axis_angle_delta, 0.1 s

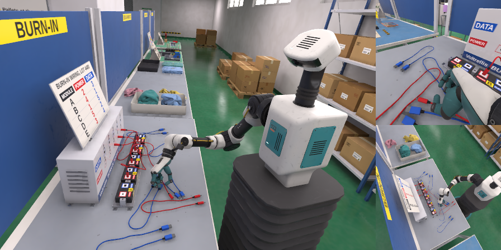R 413 -230 890, -12 53 -84, 97 23 1, 10, tips 18 29 106, 18 65 108, 6 44 74, -10 41 66, -21 39 60. Base. Camera 607 555 1619, -31 -84 -44, -95 31 8

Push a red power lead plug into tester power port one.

position: -1.3 -0.3 0.0; rotation: 0.01 0.02 1.00 2.5; gripper: 1.1; thumb: 0.0 0.0 0.1; index: 0.0 0.0 0.0; middle: 0.0 0.0 0.0; little: 0.1 0.0 -0.1
base: 0.0 0.0 0.0
